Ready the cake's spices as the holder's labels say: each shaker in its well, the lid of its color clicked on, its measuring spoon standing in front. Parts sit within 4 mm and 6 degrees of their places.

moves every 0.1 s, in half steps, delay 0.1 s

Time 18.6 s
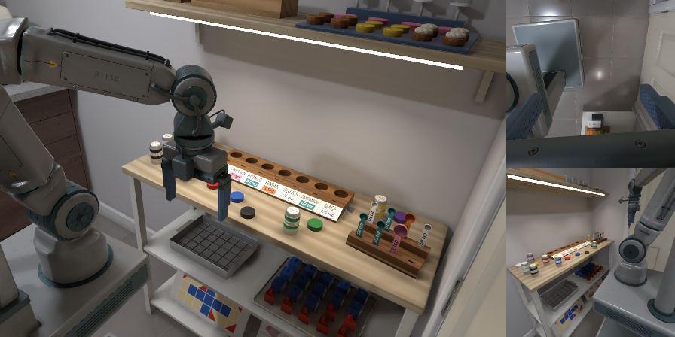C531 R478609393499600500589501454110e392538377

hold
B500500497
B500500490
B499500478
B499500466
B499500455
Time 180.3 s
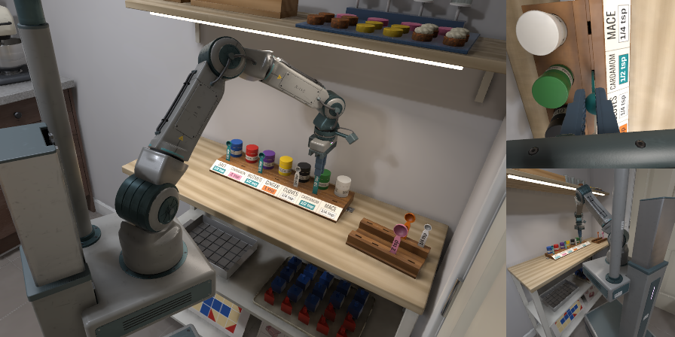C531 R559652502500600500446500416010e483558475

R499512499
R500512500
R500512500
R501512499
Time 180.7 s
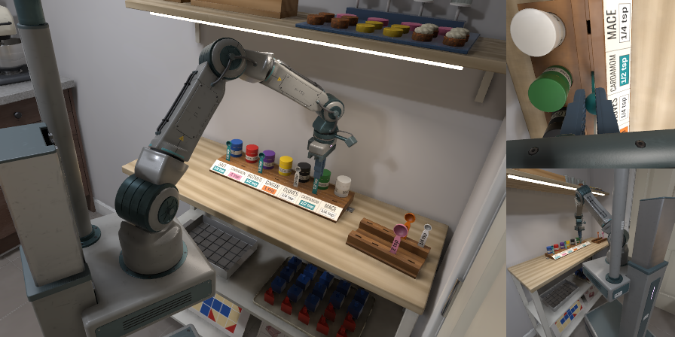C531 R559654502500600500446500416010e484559475

R501512499
R500512500
R500512500
hold
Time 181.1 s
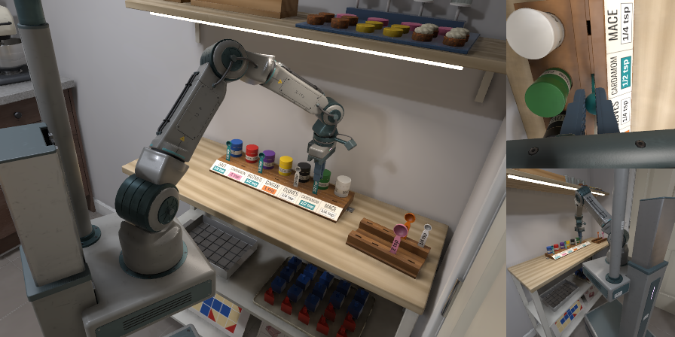C531 R559657502500600500446500416010e485560476

hold
R500500500
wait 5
R500500500500500500512
hold
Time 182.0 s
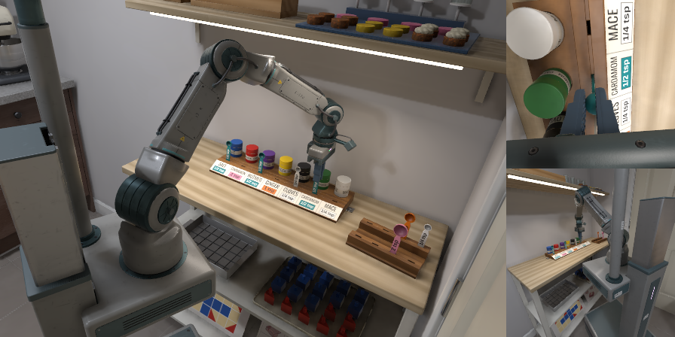C531 R559657502500600500446500416010e485560476

hold
hold
R501496499
R501486499
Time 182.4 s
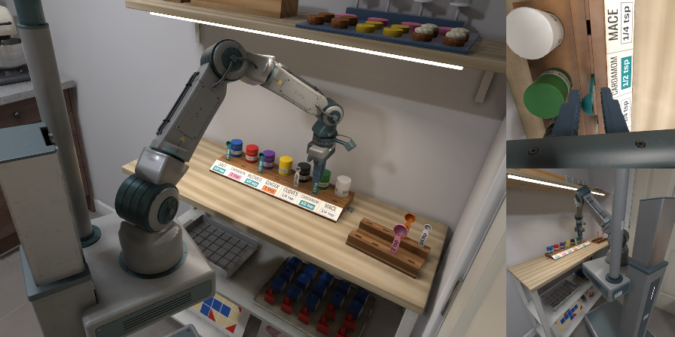C531 R559657502500600500446500416022e485560476

R500474500
R500464500
R506464494
R520468480
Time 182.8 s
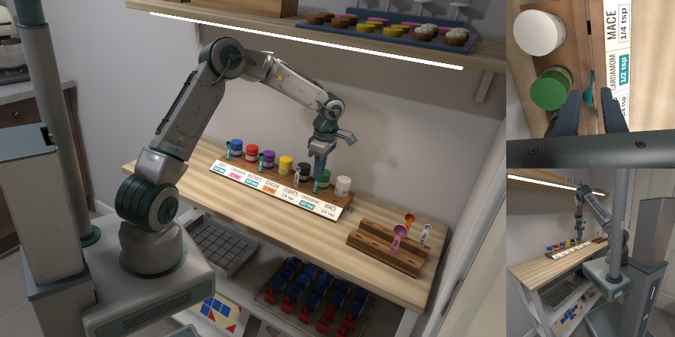C531 R559652502500600500446500416022e484559475

R538476465500502500511
R561484445500504500500
R576492431499504501500
R586496424500504500500
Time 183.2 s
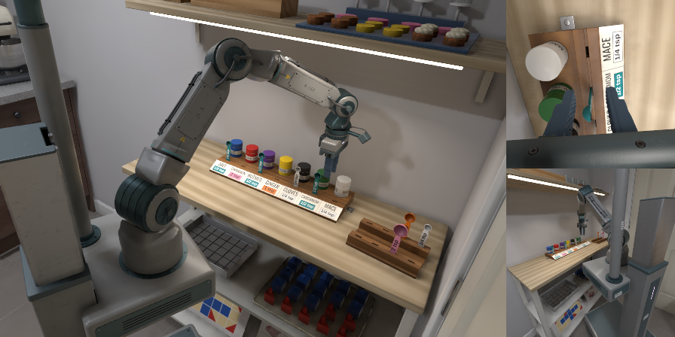C531 R568647494500600500445500417033e488559472

R587498423500504500500
R587498423500504500500
R586500422499504499500
R586500422499504499500
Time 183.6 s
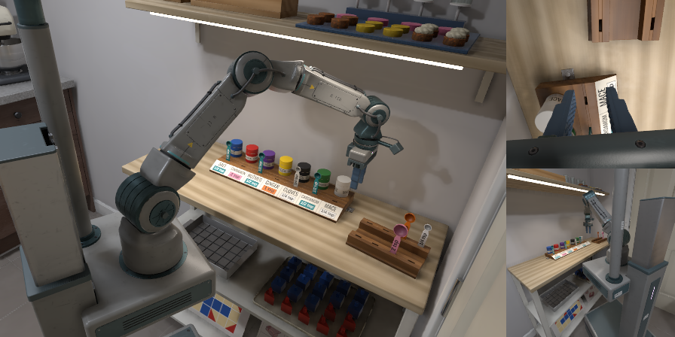C531 R586647479499600500442500418033e501564466

R587498423500504500500
R587498423500504500500
R585500424500504500500
R577498430500504500500
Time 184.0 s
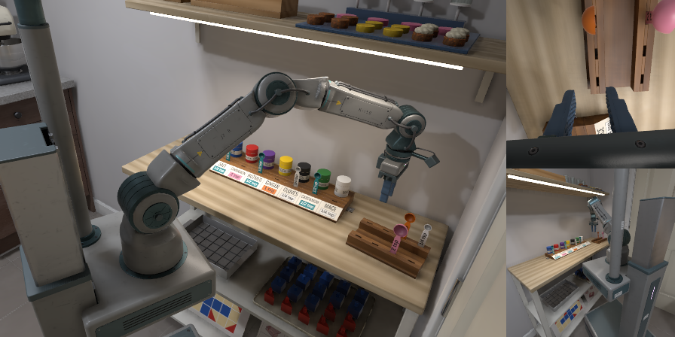C531 R604647463499600500440500420033e515573458

R564500443
R546500461500502497500
R527500479
R511498492
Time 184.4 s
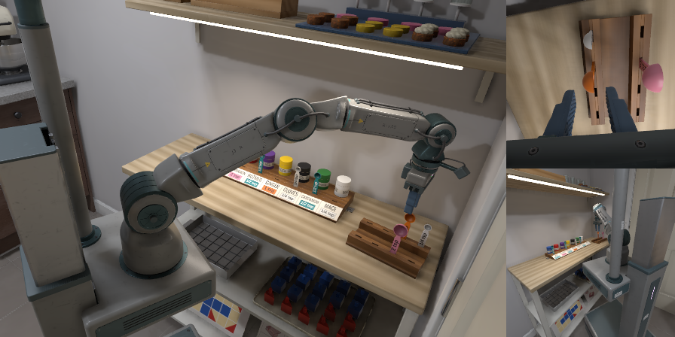C531 R616647453500600500439500421033e527585448

R503500497500500500500
R500500500
hold
hold
R500514497
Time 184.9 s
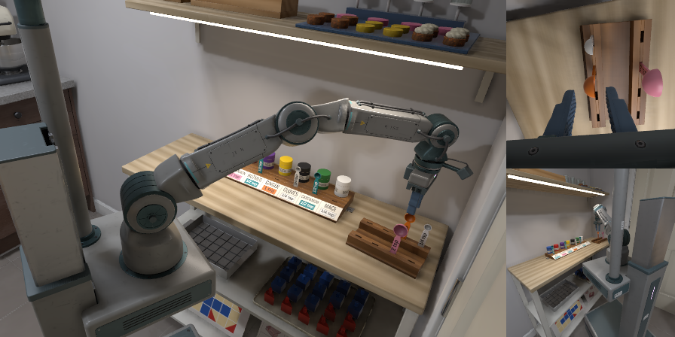C531 R616646452500600500439500421033e528586447

R500532497
R500544497e501512513
R500542500
R500532500
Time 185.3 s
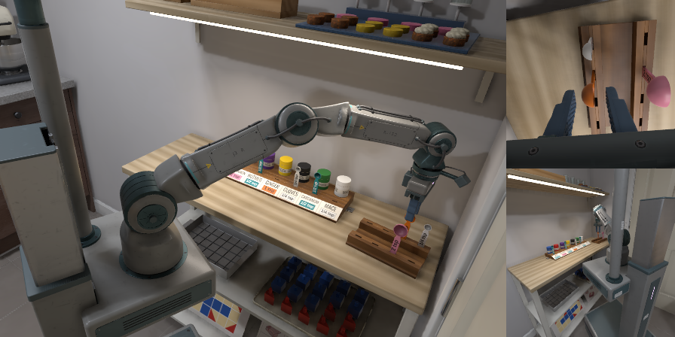C531 R616653452500600500438500421033e529587448

R499520499
R499510499
hold
hold
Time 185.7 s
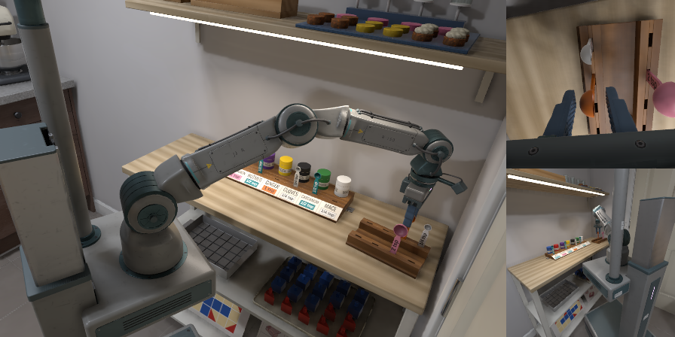C531 R616657452500600500439500421033e529589449

R500500500500500500466
hold
hold
hold
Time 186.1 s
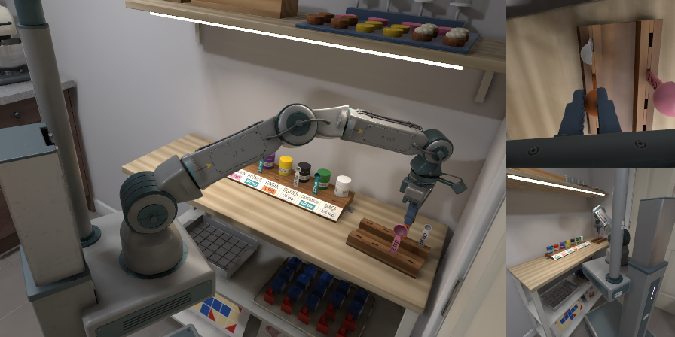C531 R616657452500600500439500421013e529589449

R500496500
R500486500
R500472500
R500460500
R493458504
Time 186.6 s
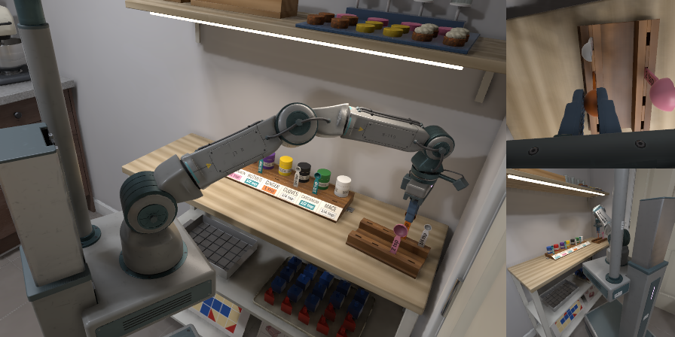C531 R616653452500600500439500421013e529588449

R477464514
R453474532
R427482549
R410490560500498500500
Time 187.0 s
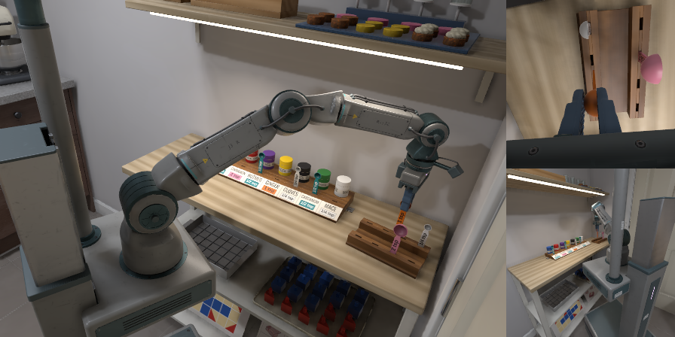C531 R610647456500600500438500421013e524581451

R402494566
R400496567
R400496567499498501500e416446540
R399496566500496500500e418450533
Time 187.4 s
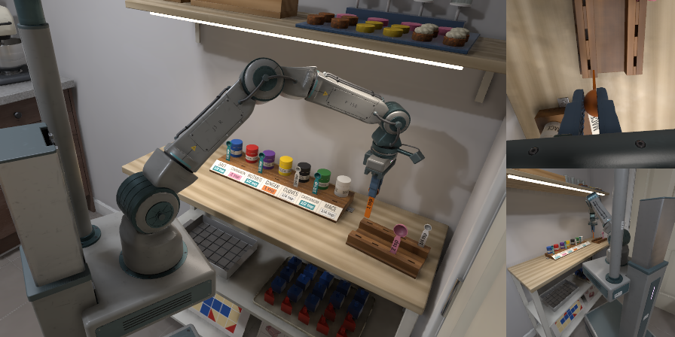C531 R591645469501600500439500420013e507566461

R400498567501496501500e419456526
R402498566
R402498566499498501500
R399498568500498500500
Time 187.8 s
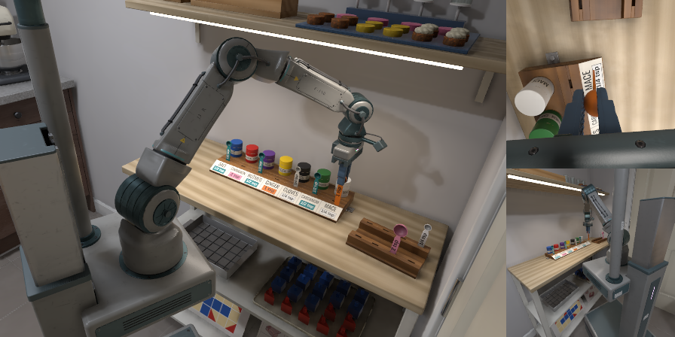C531 R570645482500600500441500419013e491557466

R399496568500498500500
R402496568501498501500
R405498568
R407498574500496500500
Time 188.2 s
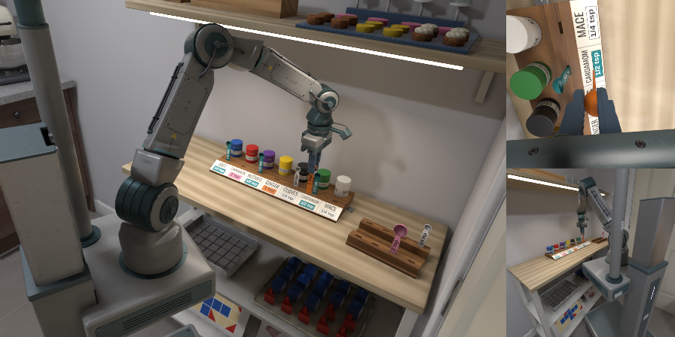C531 R550645496500600500442500418013e476550468

R414498581
R426498590
R441504591501498501500
R458512580
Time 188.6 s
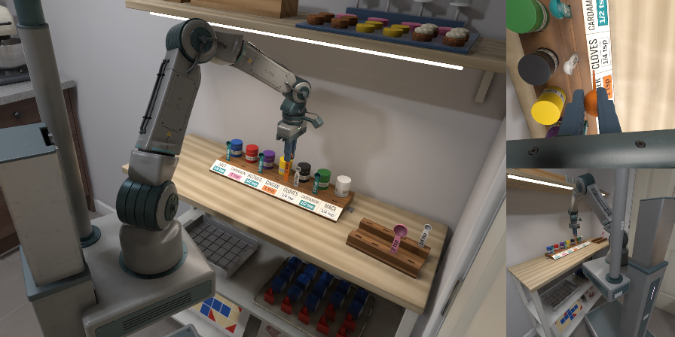C531 R533644512501600500444500417013e466548470

R477518551e490520532
R491520525e496516524
R497516508
R500510503
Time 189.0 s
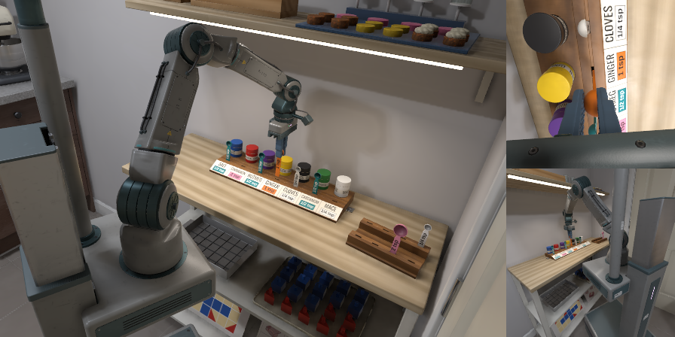C531 R529648522500600500444500417013e463552476

R501504499
hold
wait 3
R500504500500498500500
R501508499500496500500
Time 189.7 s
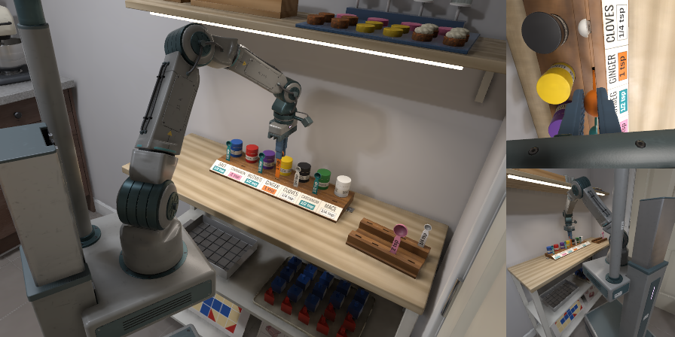C531 R529649522500600500444500417013e464552476

R501512499
R501512499
R500512500
R500512500
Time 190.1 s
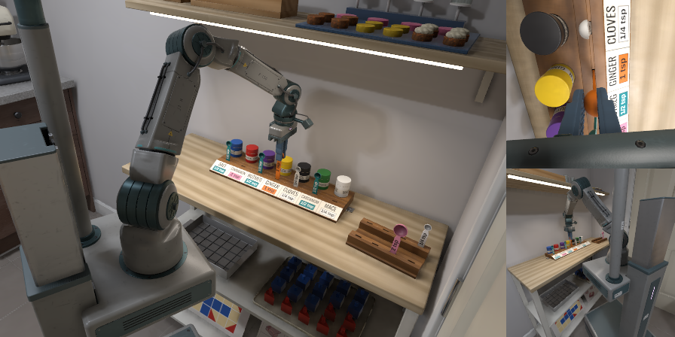C531 R529651522500600500446500416013e464553477

R499512499
R499512499
R499512501
R500512500
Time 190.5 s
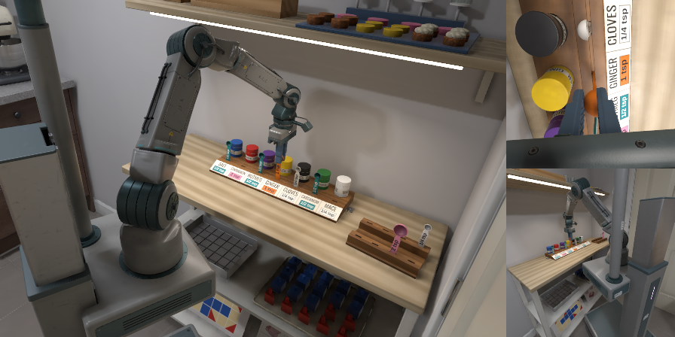C531 R529653521500600500446501416013e465553477

R500512500
R500512500
R500512500
R500510500
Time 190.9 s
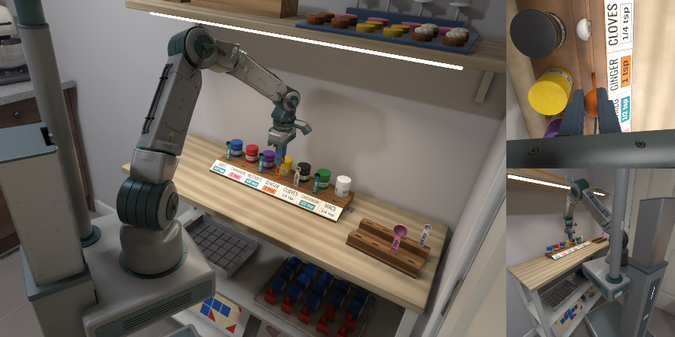C531 R529656522500600500446500416013e465554478

R501506499
hold
R500500500
hold
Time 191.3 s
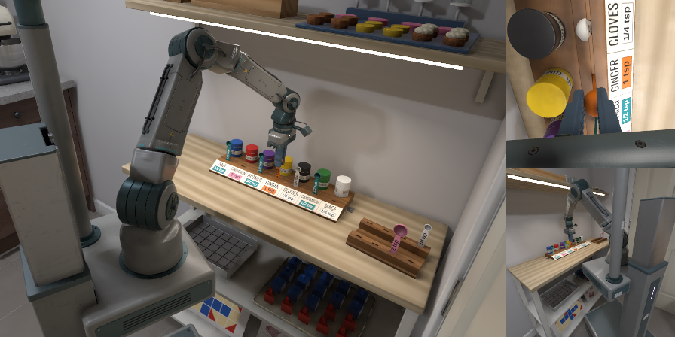C531 R529657522500600500446500416013e466555479

hold
hold
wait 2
R500500500500500500512
hold
